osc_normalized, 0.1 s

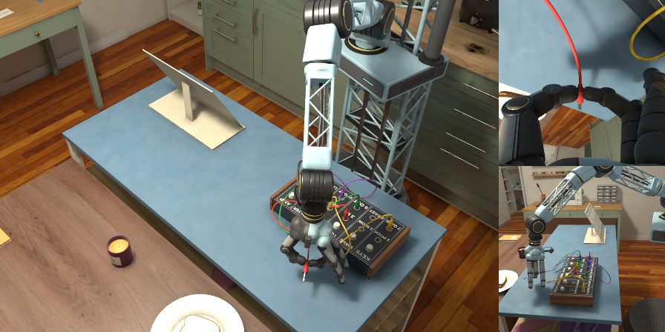R 731 555 78, 10 14 -99, -67 74 3, 5, tips 0 -17 158, 30 102 173, 0 11 161, -30 99 174. Base. Camera 1332 1197 1325, -38 -60 -70, -84 54 0

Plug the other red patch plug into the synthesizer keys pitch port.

[-0.013, 0.015, 0.062, -0.045, 0.040, 0.098, 1.00, 0.000, 0.000, 0.000, 0.000, 0.000, 0.000, 0.000, 0.000, 0.000, 0.000, 0.000, 0.000, 0.000, 0.000, 0.000]
